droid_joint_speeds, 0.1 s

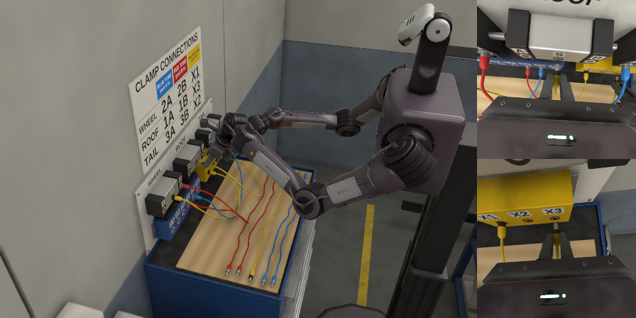R joints 30 23 -24 76 -34 -57 59, 680 -211 84, 58 -1 -82, -2 -100 0, 12. L joints 43 -5 -27 71 -20 -84 46, 685 4 204, 50 -1 -86, -2 -100 0, 13. Torso joints 944. Base. Camera 233 1131 1085, 23 -78 -58, -96 -29 0

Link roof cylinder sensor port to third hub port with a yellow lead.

[0.06, -0.03, -0.02, -0.08, 0.02, 0.01, -0.03, 1.00, 0.08, -0.02, 0.01, -0.13, 0.01, 0.05, -0.02, 1.00, 0.000, 0.000, 0.000, 0.00]
